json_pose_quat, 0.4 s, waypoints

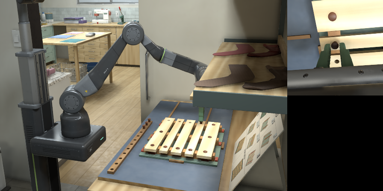R 667 133 84, 0 0 -100, -1 -100 0, 18. Base. Camera 858 -1387 685, -29 91 -30, 96 30 -2
{"arm": {"position": [0.667, 0.133, 0.084], "rotation": [0.000, 1.000, -0.004, 0.001], "gripper": 0.018}, "base": [0.000, 0.000, 0.000]}

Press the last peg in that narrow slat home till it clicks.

{"arm": {"position": [0.667, 0.134, 0.081], "gripper": 0.000}}
